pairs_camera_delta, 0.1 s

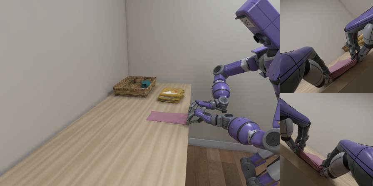R 337 137 1218, -71 68 16, -70 -67 -26, 0, tips 17 36 126, 24 49 125, 6 51 127, -13 47 122. L 303 165 1123, -57 53 63, 57 80 -16, 0, tips 15 -36 125, 19 -51 126, 5 -48 126, -12 -47 122. Base. Camera 1333, -3 -95 -30

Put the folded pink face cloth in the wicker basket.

R: position x=-5 y=-24 z=-7 rotation rx=-0.5 ry=+1.1 rz=-3.3 thumb thumb_x=+1 thumb_y=+28 thumb_z=-11 index index_x=-5 index_y=-14 index_z=-6 middle middle_x=-1 middle_y=-10 middle_z=-5 ring ring_x=+0 ring_y=+0 ring_z=+0 | L: position x=-1 y=-23 z=-7 rotation rx=-1.2 ry=+1.0 rz=-3.0 thumb thumb_x=+2 thumb_y=-23 thumb_z=-10 index index_x=+0 index_y=+14 index_z=-6 middle middle_x=+0 middle_y=+8 middle_z=-4 ring ring_x=+0 ring_y=+0 ring_z=+0 | base forward=+0 left=+0 turn_left=+0.0
